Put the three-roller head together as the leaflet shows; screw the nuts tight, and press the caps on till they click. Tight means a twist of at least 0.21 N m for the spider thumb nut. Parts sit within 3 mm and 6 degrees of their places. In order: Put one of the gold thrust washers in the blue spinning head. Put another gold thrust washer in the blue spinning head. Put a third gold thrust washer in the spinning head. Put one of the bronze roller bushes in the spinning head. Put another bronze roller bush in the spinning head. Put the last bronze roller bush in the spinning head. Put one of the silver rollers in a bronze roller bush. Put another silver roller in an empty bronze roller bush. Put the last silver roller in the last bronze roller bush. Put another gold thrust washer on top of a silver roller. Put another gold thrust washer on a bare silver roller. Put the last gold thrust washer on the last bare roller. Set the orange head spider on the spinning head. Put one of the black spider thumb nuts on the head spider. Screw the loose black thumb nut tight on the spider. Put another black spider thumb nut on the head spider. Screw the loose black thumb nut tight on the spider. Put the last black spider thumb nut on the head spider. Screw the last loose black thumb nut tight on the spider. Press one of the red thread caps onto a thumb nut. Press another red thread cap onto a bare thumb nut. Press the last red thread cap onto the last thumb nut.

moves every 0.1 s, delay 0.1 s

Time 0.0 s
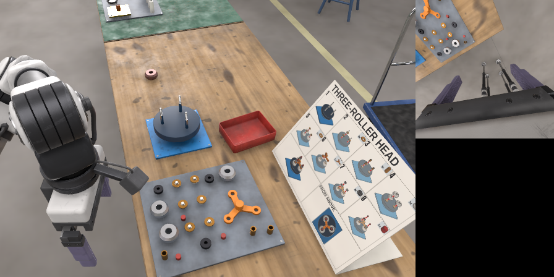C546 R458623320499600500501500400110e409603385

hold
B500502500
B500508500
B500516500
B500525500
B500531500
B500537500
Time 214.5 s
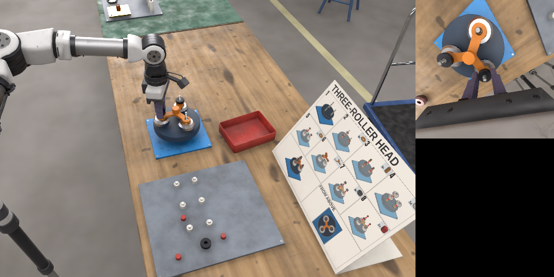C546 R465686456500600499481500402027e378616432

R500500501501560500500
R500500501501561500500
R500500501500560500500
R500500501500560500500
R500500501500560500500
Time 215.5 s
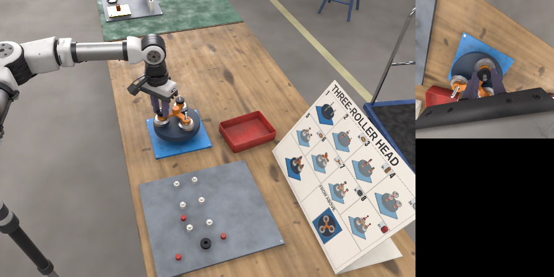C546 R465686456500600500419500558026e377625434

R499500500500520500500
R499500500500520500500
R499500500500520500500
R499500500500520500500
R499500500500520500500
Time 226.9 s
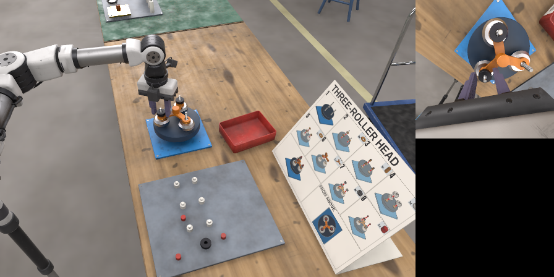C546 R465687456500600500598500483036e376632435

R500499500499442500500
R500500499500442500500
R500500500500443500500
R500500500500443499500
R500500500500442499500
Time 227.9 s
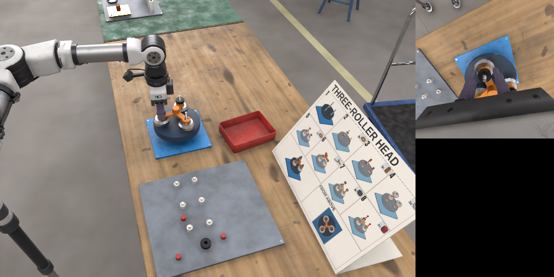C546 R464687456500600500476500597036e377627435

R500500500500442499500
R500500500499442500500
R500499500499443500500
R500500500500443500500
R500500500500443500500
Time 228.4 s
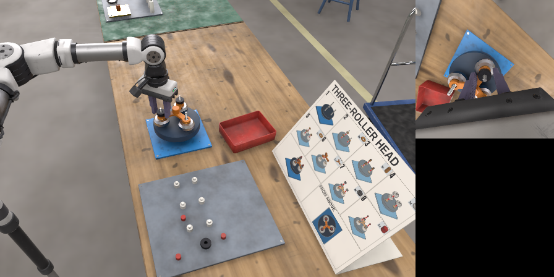C546 R465687456500600500406501533036e377625434

R500500499500443500500
R500499500500442500500
R500500500500442500500
R500500500500442499500
R500500500500443499500
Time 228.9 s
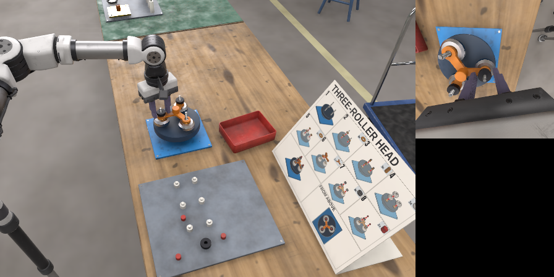C546 R464687456500600500421500439036e377621434

R500500500499443500500
R500500500499446500500
R500500499500465500500
R500500500500485500500
hold
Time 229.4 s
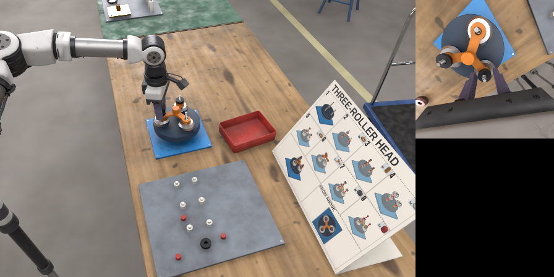C546 R464687455500600500488500401036e378617433

R500500500500500500480
hold
hold
hold
hold
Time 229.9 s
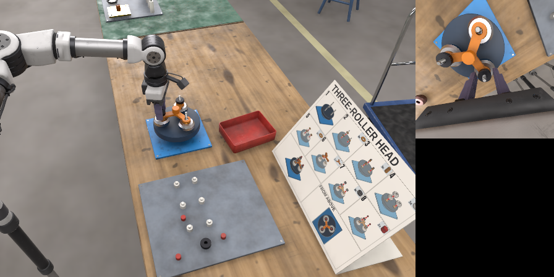C546 R464687456500600500489500401028e378617433

hold
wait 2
R500500500500523500500
R500500500500546500500
R500500500500559500500
R500500500500560500500e498513503
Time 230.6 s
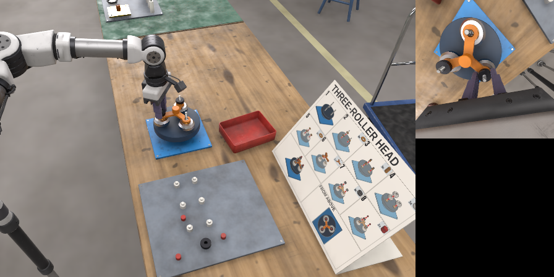C546 R464687456500600500461500408026e377618433

R500500500500560500500
R500500500500560500500
R500500500501560500500
R500500500501560500500
R500500500500560500500
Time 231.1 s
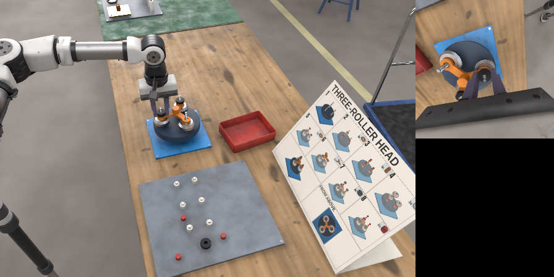C546 R464687456500600500401500486026e377623434

R500500500500560500500
R500500500500560500500
R500500500500560500500
R500500500500560500500
R500501500501560500500e499509501
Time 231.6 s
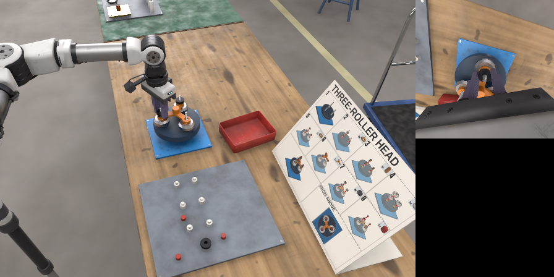C546 R465687456501600500438501578026e376626435

R500501500501560500500
R500501500501560501500
R500501500501560501500
R500501500500558501500
R500501500500552500500
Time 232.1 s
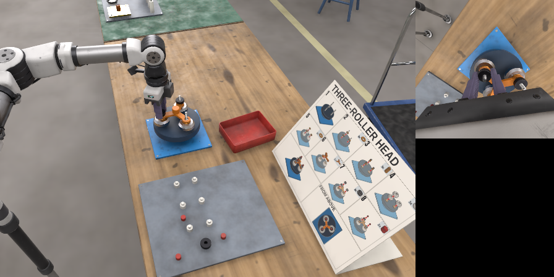C546 R465687456500600500535500594026e377629435

R500500500500545500500
R500500500500537500500
R500500500500531500500
R500500500500526500500
R500500500500522500500
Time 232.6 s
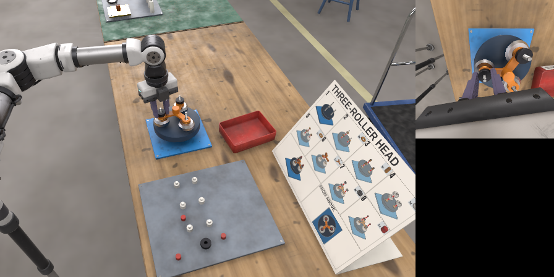C546 R465687456500600499589500546026e376630435

R500500500501518500500
R500500500501515500500
R500500500500509500500
hold
hold
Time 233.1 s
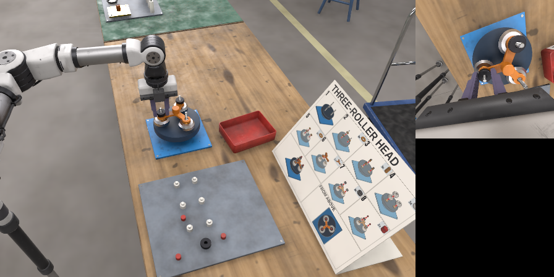C546 R465687456500600500598500520027e376631435

R500500500500507500500
R500501500500514500500
R500501500500516500500
R500500500500514500500
hold
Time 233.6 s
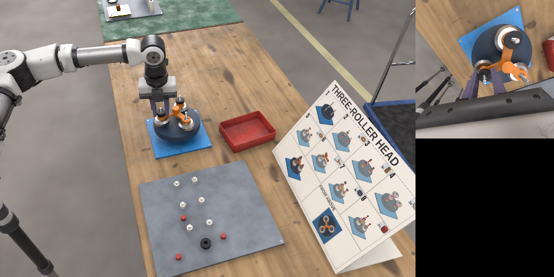C546 R465687456501600500600499505027e376631435

R500500500500504500500
hold
hold
R500500500500506500500
R500500500500513500500
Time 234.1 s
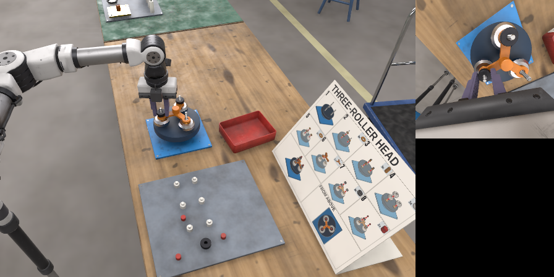C546 R465687456500600499600500497026e376631435

R500500500500515500500
R500500500500513500500
R500500500501509500500
hold
hold
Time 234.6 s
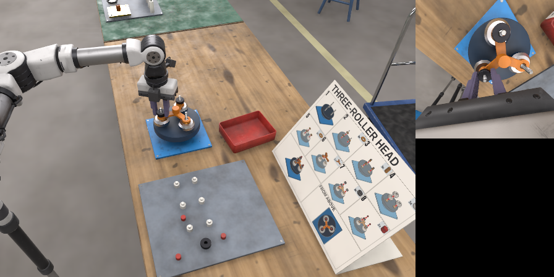C546 R465687456500600500598500478027e376632435

R500500500499501500515
R500500500499501500510
hold
hold
hold
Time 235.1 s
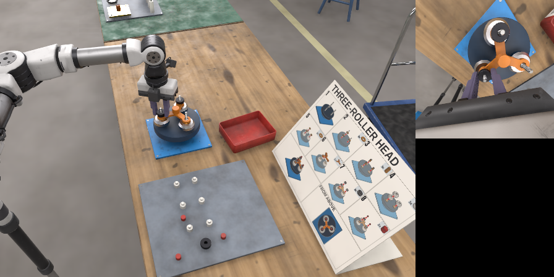C546 R465687456500600499597499477034e377632435

hold
R500499500
R500491500
R500481499501498500500
R502471494501493500500
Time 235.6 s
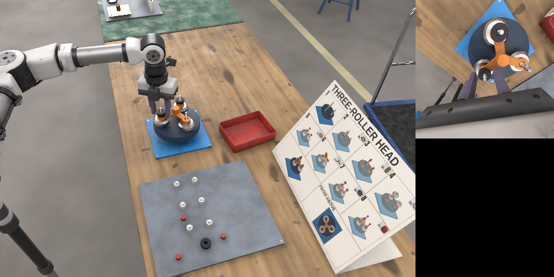C546 R465685456500600499597499477036e376631435

R504468487500488500500
R508474477499484500500e507488499
R511485469500482500500
R514496464500481500500
R514503462500481500500
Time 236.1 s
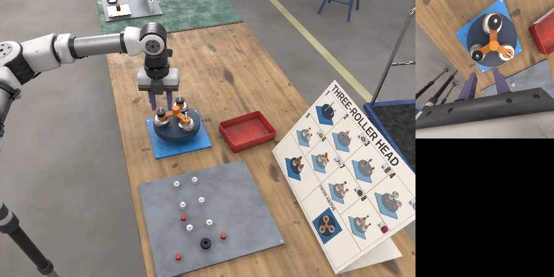C546 R468673446500600500600500501036e378625434

R514508462499481500500
R513510463499480500500
R514511463500480500500
R513512463500480500500
R514512463500481500500
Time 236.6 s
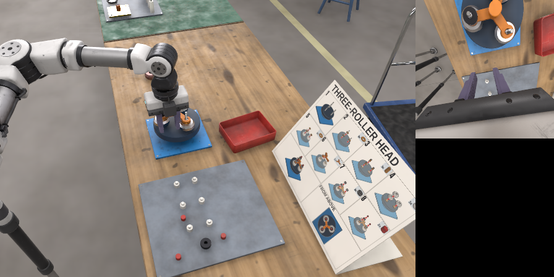C546 R475677427500600500594500534036e384623434

R513512464499481500500
R513512464500481499500
R513513463500480499500
R513512464500480500500
R514512463499481500500
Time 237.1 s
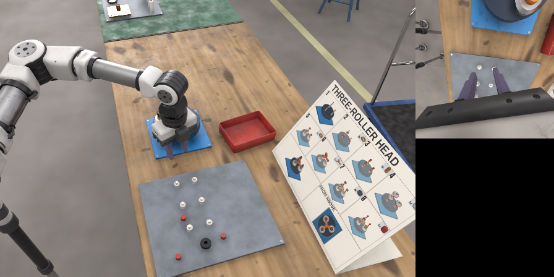C546 R481684409500600500577500564036e393623434

R513512463499481500500
R513513463500481499500
R513512464500480500500
R513513464500480500500
R514512464500480500500
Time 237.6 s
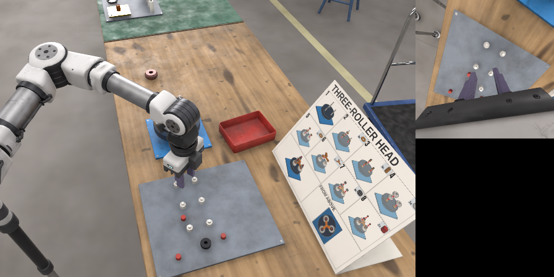C546 R487690390499600500552500586036e406623431

R513512463500481499500
R513512463499481499500
R513512463499481500500
R514513464500480500500
R514512464500480500500
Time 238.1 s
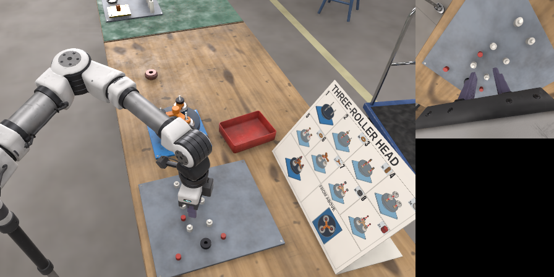C546 R494696372499600500521500598036e420624426

R513512464500481499500
R511511467500482500500
R509509474500485500500
R506506482500489500500
R503503491
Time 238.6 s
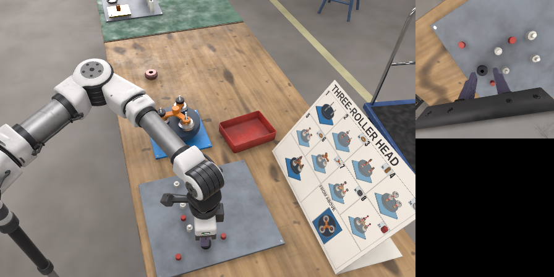C546 R499701357499600500490499600036e435626418

hold
hold
R500500500
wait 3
R501509501499500499500
R502517502
R501521502
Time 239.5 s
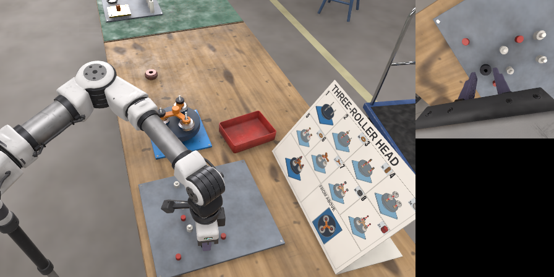C546 R500704355500600500488500599036e436627417

R501517500
R500510500
hold
hold
R500500500500500500480
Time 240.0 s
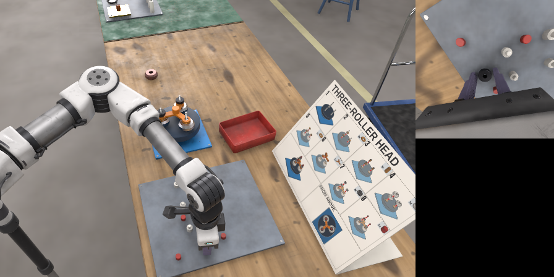C546 R500710356500600499488501599036e437631417

hold
hold
hold
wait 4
R500493500e499501501
R500485500
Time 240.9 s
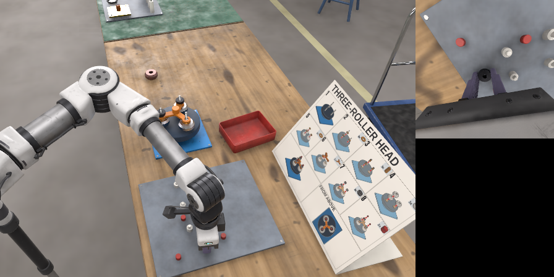C546 R500710356500600499488501599026e437631417

R499474502
R499468505500499500500
R498467511500497500500
R497472517500495500500
R496479523500490500500
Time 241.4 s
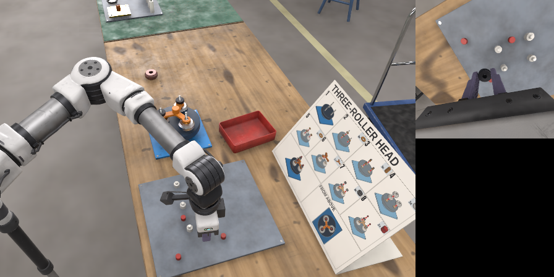C546 R500696358500600499485501599026e434625418

R495484527500486500500
R495487529500483500500
R495489531500481500500
R495490532500480501500
R494490532500480501500
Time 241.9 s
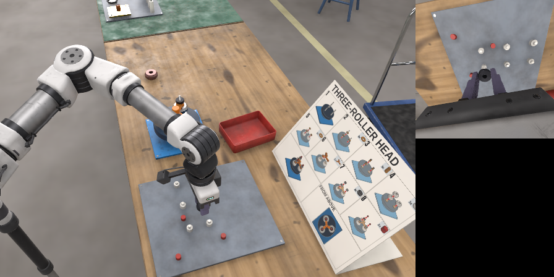C546 R497689372501600499460501591026e424620423

R495490531500481500500
R495490531500481500500
R495491531500481500500
R494491531500481500500
R494490531500481500500
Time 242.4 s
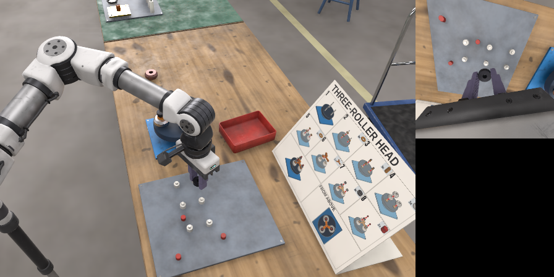C546 R495684388500600499432501573026e415617427

R495490531500481500500
R495490531500481500500
R495490531500480500500
R494490531500480500500
R494490531500481500500
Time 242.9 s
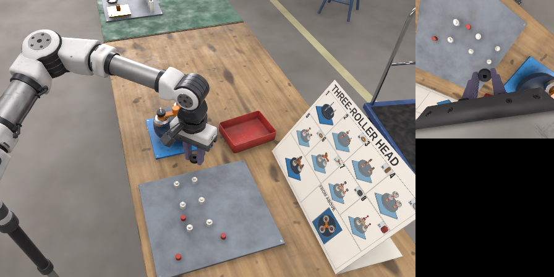C546 R492679403500600499411501546026e406614429

R495491531500481500500
R495491532500481500500
R495491531500481501500
R494490531500481501500
R495491531501480500500
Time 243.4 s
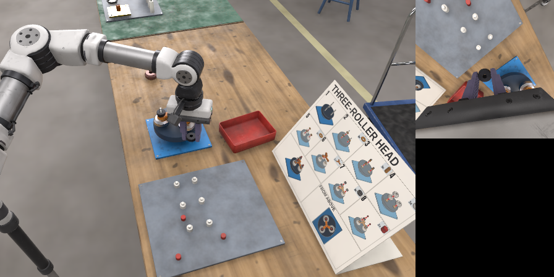C546 R490675419500600499401500515026e400611429

R495492532501480499500
R495493532500481500500
R494493532500481500500
R494495532500481500500
R494496532500481500500
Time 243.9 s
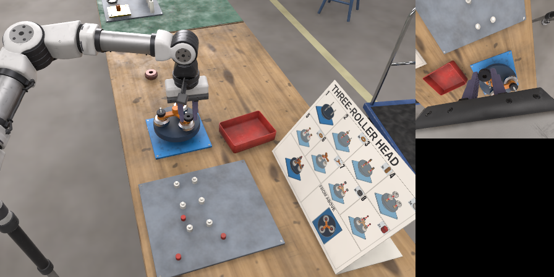C546 R487671435500600500402500481026e397609429

R495497532500482500500
R495497531500484500500e500505501
R496498525500488500500
R497500518500492500500
R498500509
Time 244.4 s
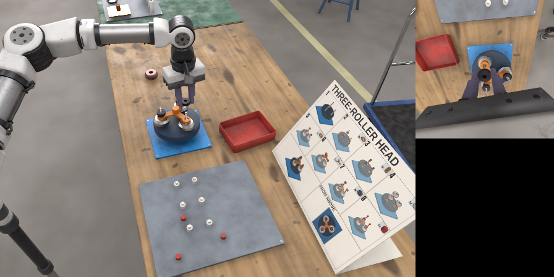C546 R485669449501600499411500455026e396610430

hold
hold
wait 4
R501506500
R501514501
R501520501
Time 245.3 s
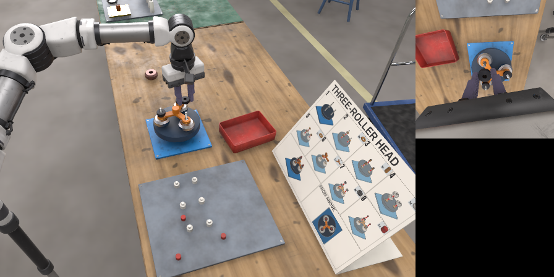C546 R485670451501600499411500454026e397611430

R500521501
R500517500
R500514500
R500513500
R500515500
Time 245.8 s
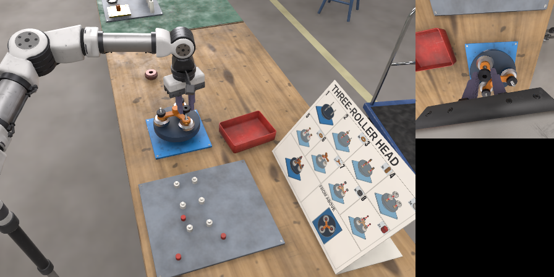C546 R485679451501600499411500454026e397615431

R500515500
R500512500
R500507500
hold
hold
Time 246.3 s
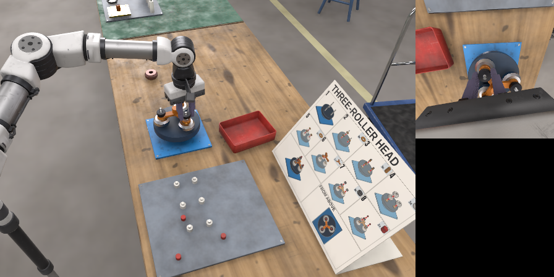C546 R485685451501600499411500454026e397617432

hold
R500499501501521500500
R500499501501543500500
R500499501501555500500
R500499501500556500500
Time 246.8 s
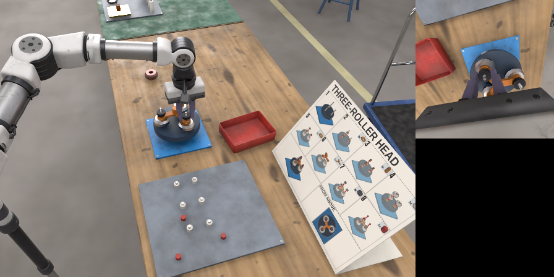C546 R485686451500600500402500479026e397618432

R500499501500556500500
R500499501501556500500
R500499501501556500500
R500499501500557500500
R500499501500557500500
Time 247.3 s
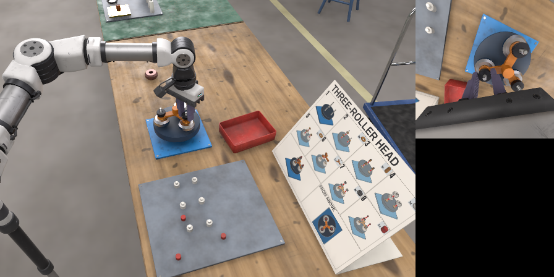C546 R485686451500600500427500569026e396622433

R500500501501556500500
R500500501501556500500
R500500501500554500500
R500500501500542500500
R500500501501529500500
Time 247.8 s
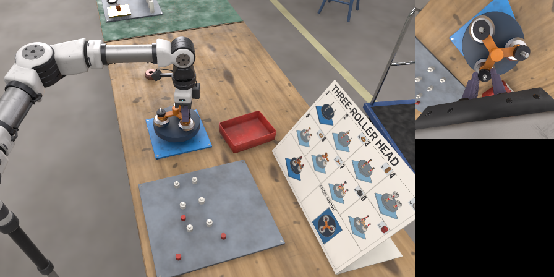C546 R485686451500600499515501599026e396625434

R500500501501520500500
R500500501500518500500
R500500501500518500500
R500500501501521500500
R500500501501533500500
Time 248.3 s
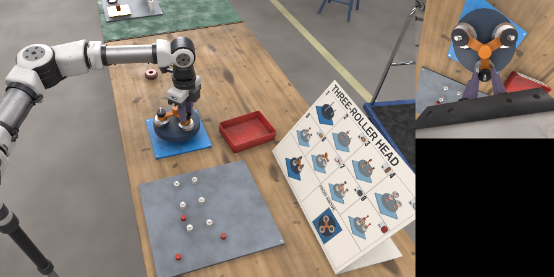C546 R485686451500600499553500585026e396626434

R500500501501546500500
R500500501500554500500
R500500501500556500500
R500500501501557500500
R500500501501557500500
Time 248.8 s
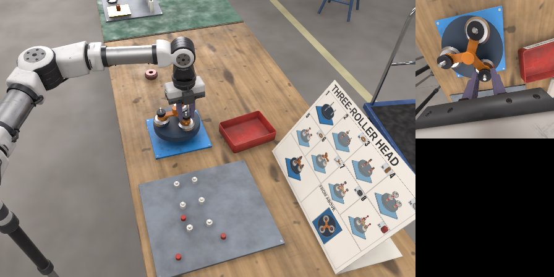C546 R485686451500600499597500525026e396628434

R500500501501556500500
R500500501500556500500
R500500501500556500500
R500500501501554500500
R500500501501543500500
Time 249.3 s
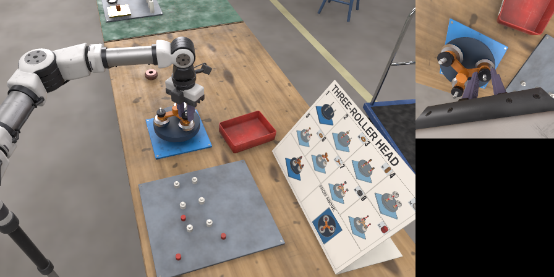C546 R485686451500600499575499434026e396630434

R500500501500529500514
R500500501500514500510
hold
hold
hold
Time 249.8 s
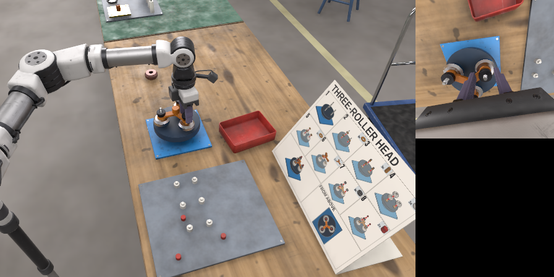C546 R485686451500600499539499408040e396630434

hold
hold
hold
R500500500500478500500
R500500500500455500500e499501500
R500500500500442500500
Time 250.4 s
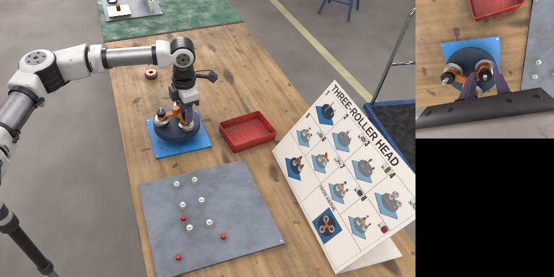C546 R485686451500600500547499412036e396630434

R500500500500441500500
R500500500500440500500
R500500500500440499500
R500500499500441499500
R500500500499441499500
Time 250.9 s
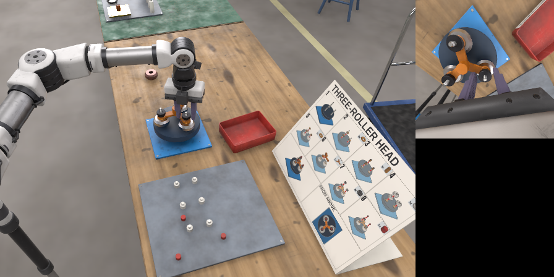C546 R485686451500600500600500493036e396629434

R500500500499441500500
R500500500499440500500
R500500500500440500500
R500499500500441500500
R500500500500441500500
